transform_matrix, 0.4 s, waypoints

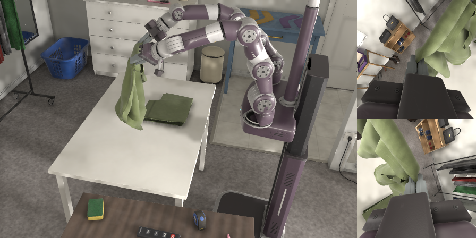R 647 125 568, 67 34 -66, 73 -11 68, 7. L 601 297 574, 84 -12 -52, -48 -58 -65, 6. Base. Camera 26 1530 1264, 23 -77 -59, -95 -31 3
right matrix: -0.163 0.725 0.669 0.647 0.933 -0.108 0.344 0.125 0.322 0.680 -0.659 0.568; gripper: 0.007
left matrix: 0.227 -0.484 0.845 0.601 -0.803 -0.584 -0.119 0.297 0.551 -0.652 -0.521 0.574; gripper: 0.006
base: 0.000 0.000 0.000

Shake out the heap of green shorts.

right matrix: -0.163 0.723 0.672 0.647 0.932 -0.110 0.344 0.125 0.323 0.682 -0.656 0.568; gripper: 0.004
left matrix: 0.224 -0.482 0.847 0.601 -0.803 -0.584 -0.120 0.297 0.552 -0.653 -0.518 0.575; gripper: 0.008
